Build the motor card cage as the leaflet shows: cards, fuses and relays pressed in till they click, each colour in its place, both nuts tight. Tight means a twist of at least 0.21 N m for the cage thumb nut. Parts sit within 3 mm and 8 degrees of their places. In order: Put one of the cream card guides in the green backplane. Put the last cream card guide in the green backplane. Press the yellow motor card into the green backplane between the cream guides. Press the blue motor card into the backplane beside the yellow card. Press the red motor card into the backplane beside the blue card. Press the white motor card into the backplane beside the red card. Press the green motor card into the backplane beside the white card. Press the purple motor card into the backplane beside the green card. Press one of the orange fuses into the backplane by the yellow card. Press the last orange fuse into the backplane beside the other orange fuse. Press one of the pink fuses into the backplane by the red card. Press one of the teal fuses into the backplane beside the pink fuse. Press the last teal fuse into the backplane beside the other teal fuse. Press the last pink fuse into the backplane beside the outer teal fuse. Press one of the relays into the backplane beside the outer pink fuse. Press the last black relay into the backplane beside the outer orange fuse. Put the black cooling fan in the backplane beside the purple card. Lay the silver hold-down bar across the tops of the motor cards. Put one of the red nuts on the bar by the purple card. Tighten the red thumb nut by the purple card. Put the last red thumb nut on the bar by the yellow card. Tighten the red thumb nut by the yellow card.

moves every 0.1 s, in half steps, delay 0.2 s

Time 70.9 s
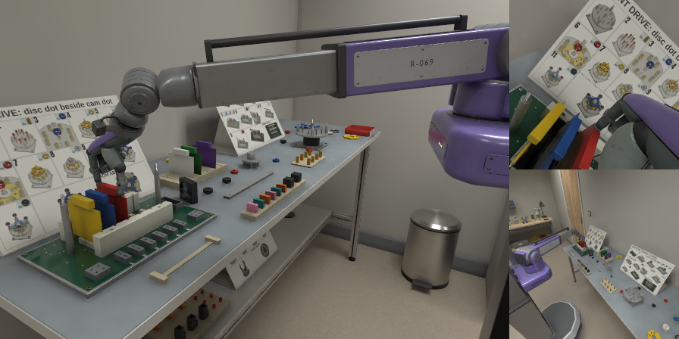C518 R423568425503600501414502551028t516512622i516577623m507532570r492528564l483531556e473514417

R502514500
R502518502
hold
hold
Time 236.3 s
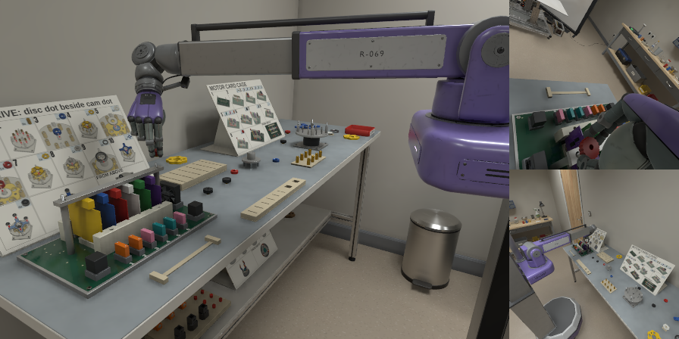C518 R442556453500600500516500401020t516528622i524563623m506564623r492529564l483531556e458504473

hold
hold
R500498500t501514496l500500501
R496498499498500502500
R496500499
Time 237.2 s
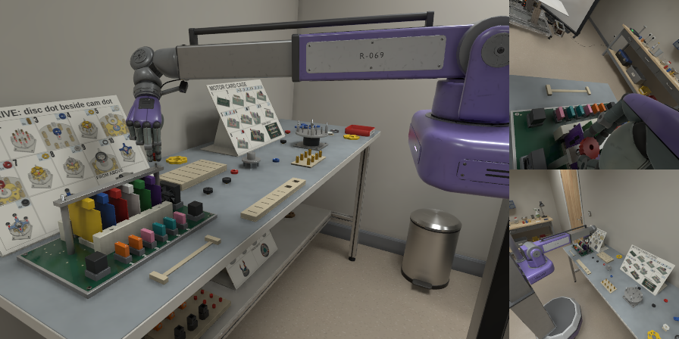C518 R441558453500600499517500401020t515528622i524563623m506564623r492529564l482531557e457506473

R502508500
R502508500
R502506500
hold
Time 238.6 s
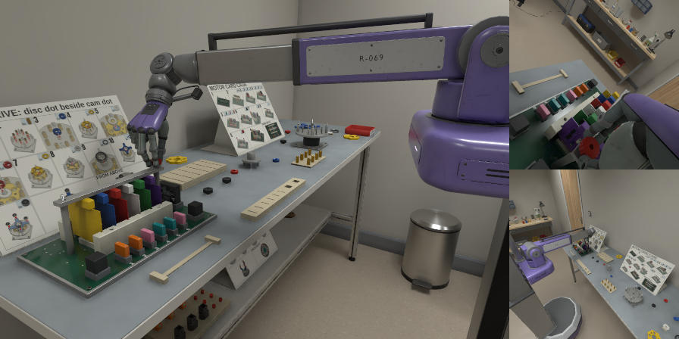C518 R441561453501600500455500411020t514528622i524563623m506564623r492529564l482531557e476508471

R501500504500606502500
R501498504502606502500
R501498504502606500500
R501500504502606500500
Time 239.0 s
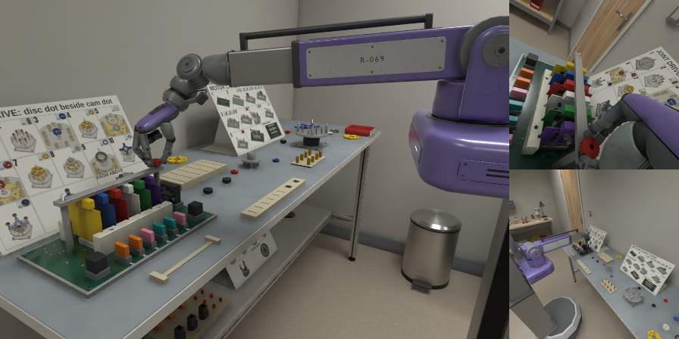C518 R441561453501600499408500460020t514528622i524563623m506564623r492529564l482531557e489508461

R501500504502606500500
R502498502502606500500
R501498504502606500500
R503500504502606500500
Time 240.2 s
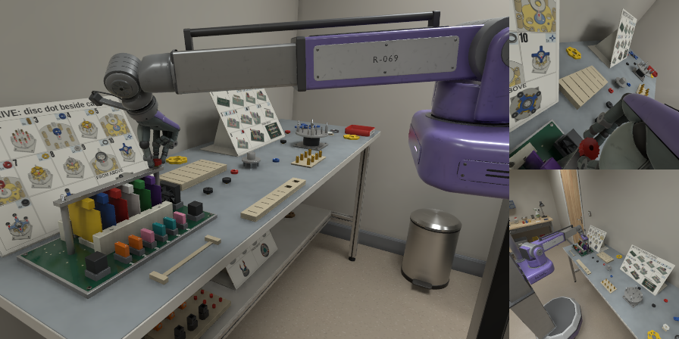C518 R441561454498600500550501587020t514527622i524562623m506563622r492529564l482531557e454508429

R502498502498522498500
hold
hold
R504498502498494500500t504511497i499495498m500496498r500500499l501500500
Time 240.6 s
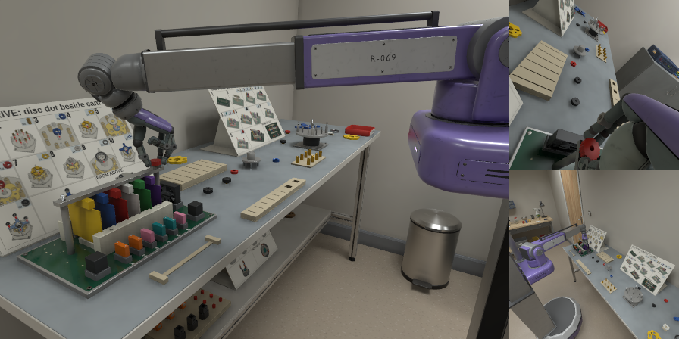C518 R441561454500600501578500562020t513527622i524561623m506563623r492529564l482531557e447509432

R504498502498490502500t501504499i500498499m500499499
R504498502498488502500t499500500i500501500m500501500r499500500l500500501
R502498502498482502500t499500500r499500500l500500501
R502496502498460502500t499500500i500501501m500501501r500501500
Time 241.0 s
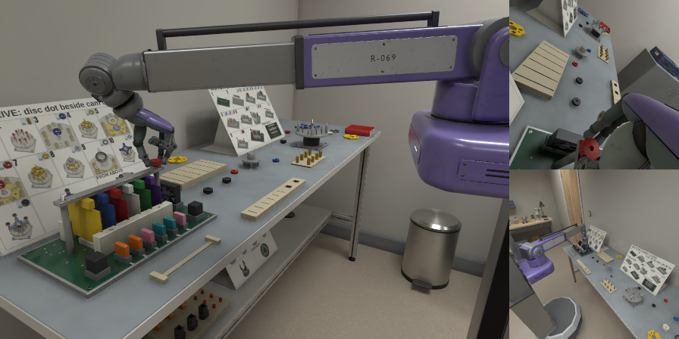C518 R441561454500600500576500565021t514527622i524562622m506563622r492529564l483531556e448508432

R502496500498436502500t500500499m500502500r500500499
R502496500500414502500t500497499i500503500m500503500r500500499
R502494500500398502500t500495499i500508500m500507500r500500503l500500504
R504494501500394502500t501495500i500508500r500499506
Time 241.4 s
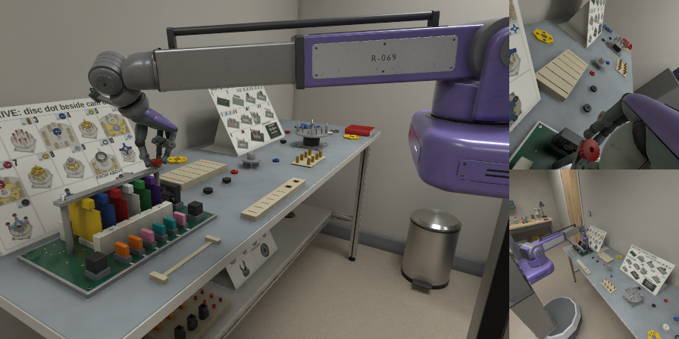C518 R441561454499600498554502584025t514525622i524563623m506565623r492529564l482531557e455508429

R502496500498390502500t501499500i500506499r500502509l500501509
R502498500498390502500t501502500i500502499r500502507l501500507
R502498500498390502500r499502507l500501508
R502498500498392502500r500501503
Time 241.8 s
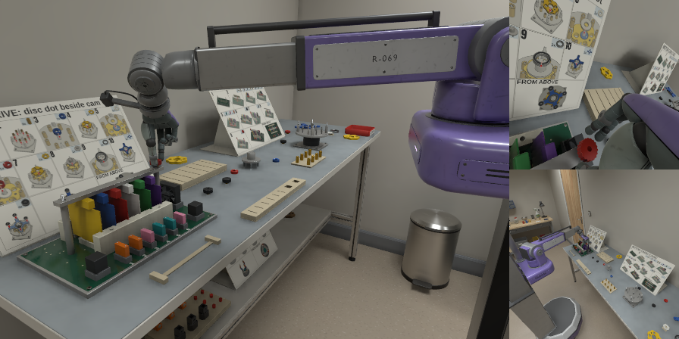C518 R441560454502600497479504598036t514520622i524571624m506572623r492529570l482531562e475507429

R502498500498392504500r500501502
R502496500498392504500r500501501l500501502
R502496500498392502500
R502498500498392500500
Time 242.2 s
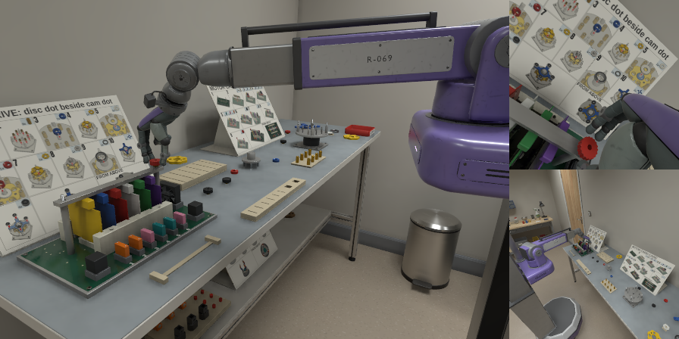C518 R441561453505600498409506542034t515522622i524572623m506572623r492531577l482532569e491506445

R500498500498390500500
R500496500498392502500
R502496500498390500500
R502498498498390500500
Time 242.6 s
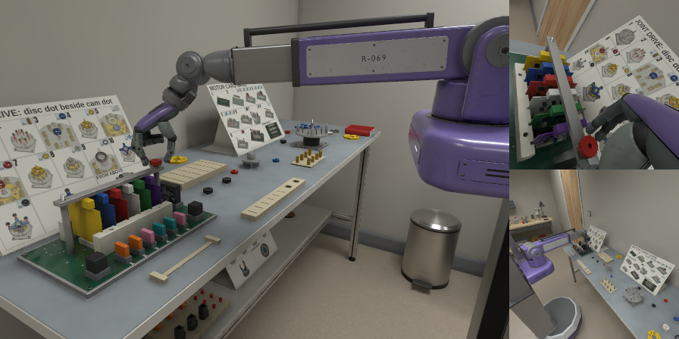C518 R441561453506600503407507463034t515522622i524572623m506572623r491532578l482532570e485506461

R502498498498390498500
R502496500498390498500
R502496500500392498500
R502498500500392498500
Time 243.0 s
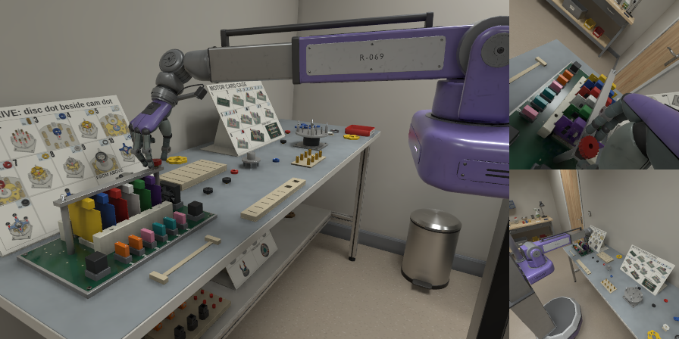C518 R441560453502600508464508407034t515522622i524572623m506572623r491532578l482532570e468506470

R504500501500392498500
R504502501500392498500
R504500499500398498500
R502498500500436498500
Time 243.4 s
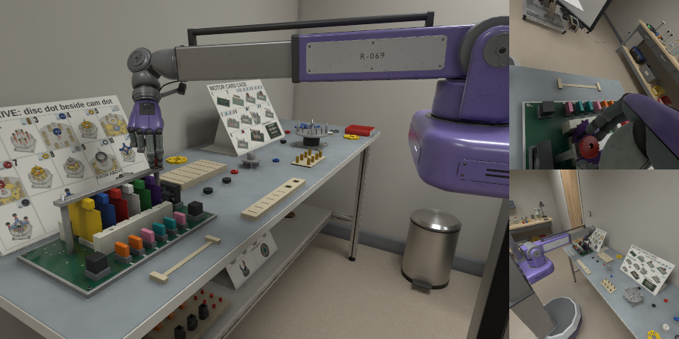C518 R441561453496600508533509406034t515522622i524572623m506572623r491532578l482532570e455506468

hold
R502498500500496500500
hold
hold
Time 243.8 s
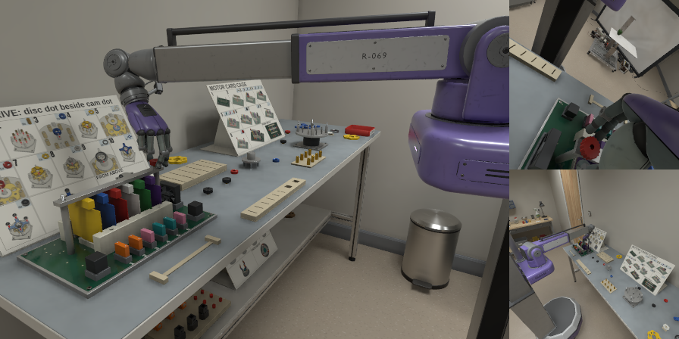C518 R441561453493600505573508433034t515522622i524572623m506572623r491532578l482532570e446507462

R504498501500506500500t500501500m500498500
R504498501500510500500t500504500i500496500m500495500
R502498500500510500500
R502498500500512500500t500504500m500495500
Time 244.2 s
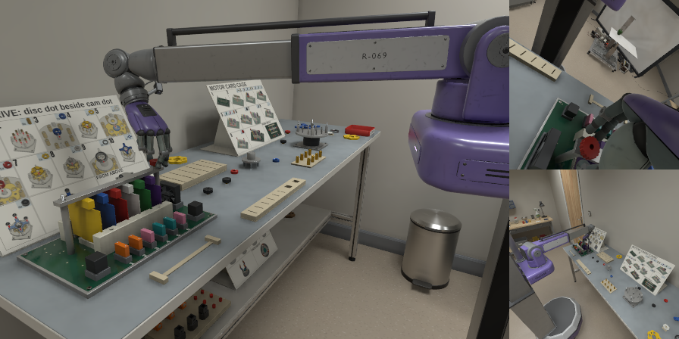C518 R441561453493600506572509432034t515523622i524572623m506572623r491532578l482532570e447507462

R502498500500514500500t500504500i500496500m500495500
R502498500500518500500m500495500
R502498500500538500500t500499500i500496500m500500499
R502498502500564500500i500496500m500501499
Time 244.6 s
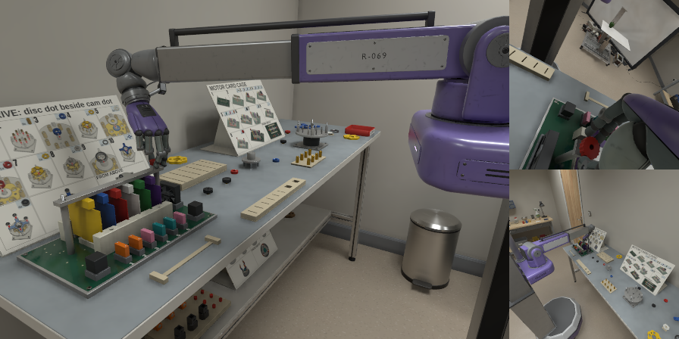C518 R441561453494600506566509425025t515527622i524567623m506566623r491532578l482532570e448507463

R502498502500588502500t501504499i499500500m500496499
R500498500500604502500t502511497i498496499m500491498r500499497l501500498
R500498502498610502500t502517495i498493498m500488497r500499496l502499496
R500498502498610502500t502517495i499491498m500489496r500499496
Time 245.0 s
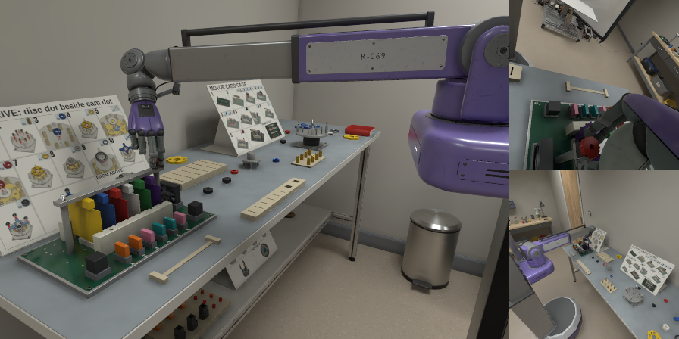C518 R441561453498600509527509404024t515527622i524565623m506567623r491532578l482532570e456507468

R500498502500612502500t501517495m499489496r500499496l502499496
R500498502500612502500r500499496l501499496
R501498504500612502500r500499496l501499496
R501498504502612500500t501517494r500499496l501499496
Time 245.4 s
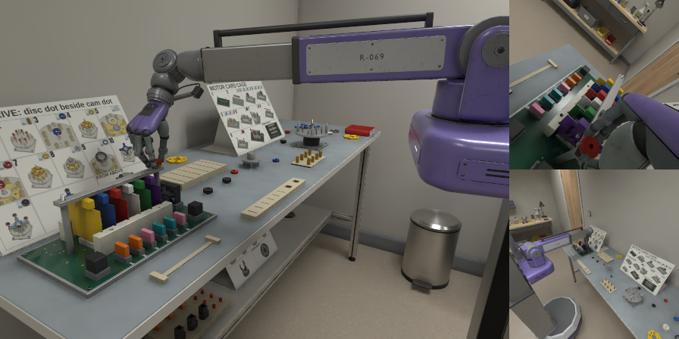C518 R441561453506600507447509416020t515529621i524564623m506564623r492531574l483531566e474507468

R501498504502612500500r500499496l501500497
R501498504502610502500r500499496
R501498504502610502500r500499496l500500498
R501498504502610500500
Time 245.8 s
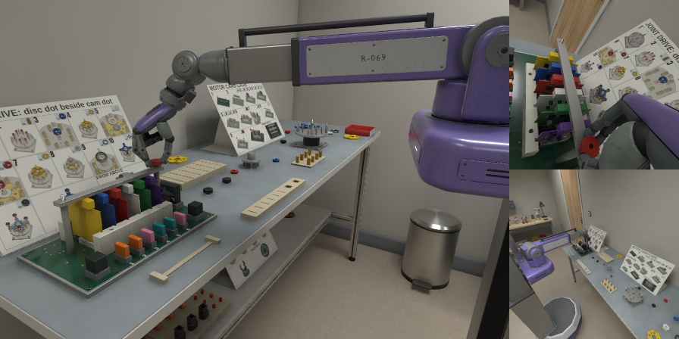C518 R441561453510600500402510484020t515529622i524564623m506564623r492529570l484530560e487506456

R503498504502612498500r500500496l500501499
R503498504502612498500
R503498504502612500500
R503498504502612500500t499517494r500500497
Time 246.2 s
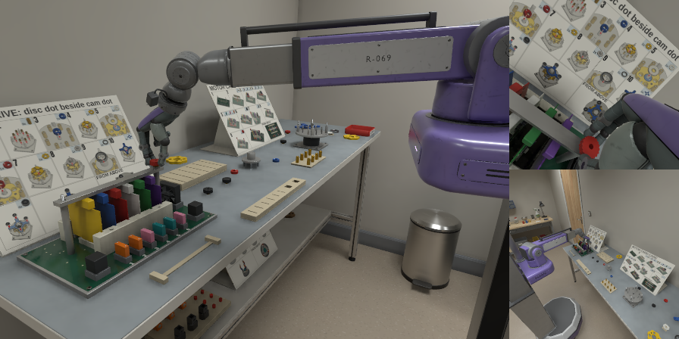C518 R441561453507600493423510563020t516529622i524564623m506564623r492528566l483530558e486506440

R503498504500610498500
R504498502500612498500
R506498503500612498500
R506498501498612498500t501518494i499495498m500491496l501500500
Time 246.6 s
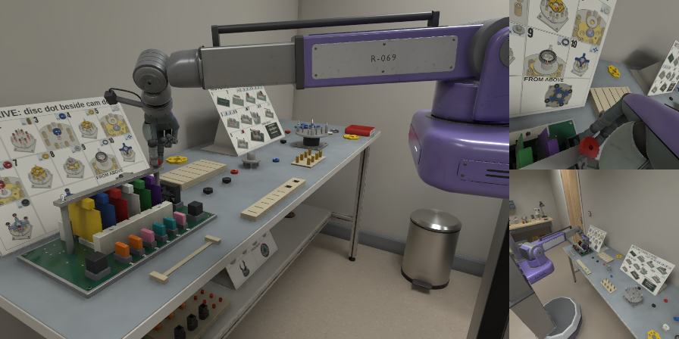C518 R441561453499600491495509599020t515528622i524563623m506563623r492529565l483531557e472506430

R506498501496614498500
R504498501496606498500
R504496501498566498500
R504496502498522498500
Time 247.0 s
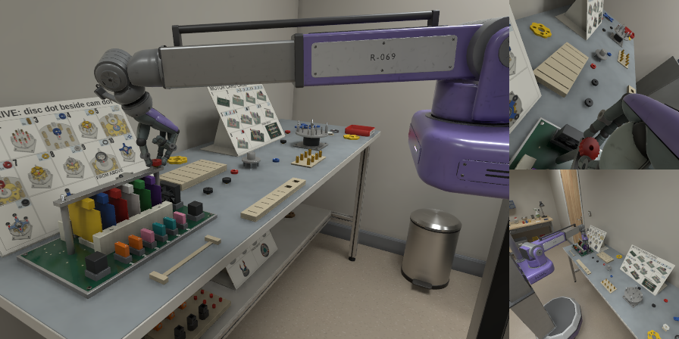C518 R441561453492600494571510570020t514528622i524563622m506563623r492528564l483531556e453507434

hold
Rt503519494
Rt503514496i499497500m500493498
R504498501498494500500t501505499i500499500m500498499r500500499
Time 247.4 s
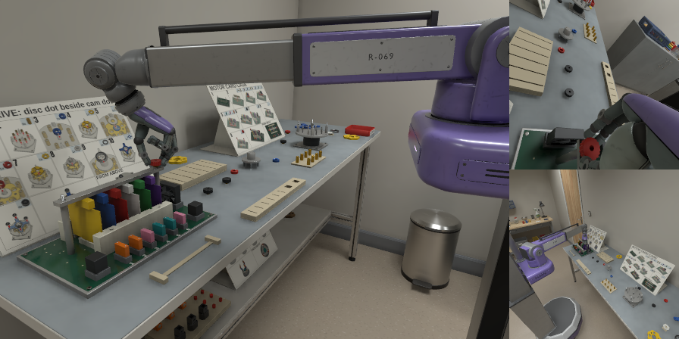C518 R441561453492600497588509546020t513528622i524562622m506564623r492528564l483531556e448507438

R504498502498490500500t500499500i500500499m500501500r500500501l500500501
R504498502498488500500i500501500r499500500l499500500
R502498500498482500500i500501500m500501500r500500499l501500500
R502498500498460502500t500500499i500502500m500501500r500500499l501500500
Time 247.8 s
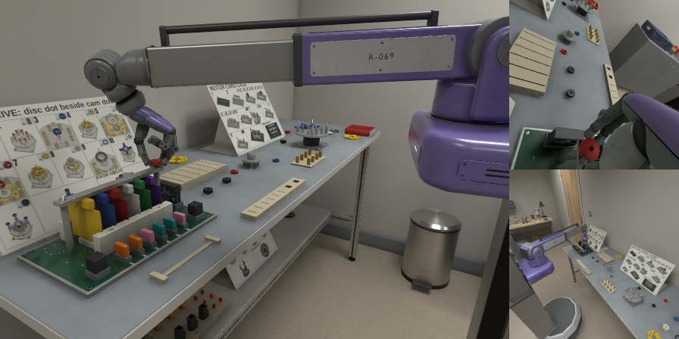C518 R441561454493600496586508550023t513526622i524563622m506564623r492528565l483531557e448507437

R502496502500434502500t499498500i500503500m500503500
R502494502500412502500t499496500i500504500m500505500
R500494500500396500500i500502500m500504500
R500496500500388502500t500499500i500502501m500504500r500500503l500499504
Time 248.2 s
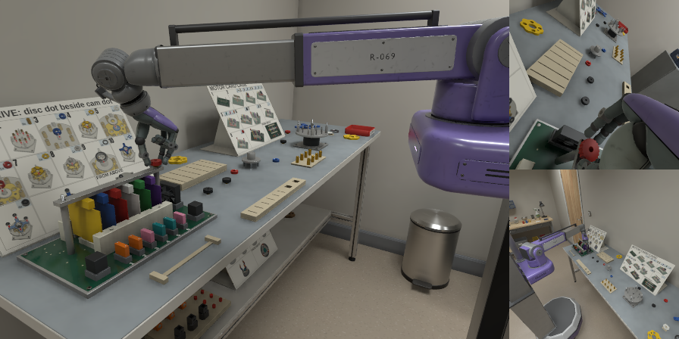C518 R441561454494600493562509578028t513524622i524566622m506567623r492528564l483531556e453506434

R502498500500386502500t501501500i500503501r500499505l499500508
R502498500502386502500t502501500r499502508l500500506
R500496500501386504500i500503500r499501506l500502509
R500496500499388504500
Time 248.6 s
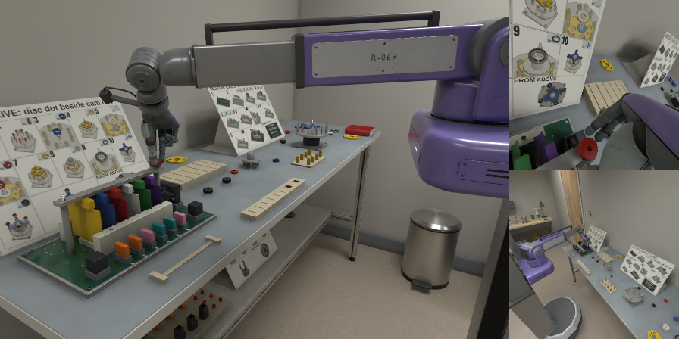C518 R441561454503600491484510598033t513523622i524569623m506571623r493528569l482530561e471506431

R502498500498388502500r500501503l500501505
R502498500498386502500r500501502
R500496500498386504500r500501502l500501502
R500496500498388504500r499501502l500501502
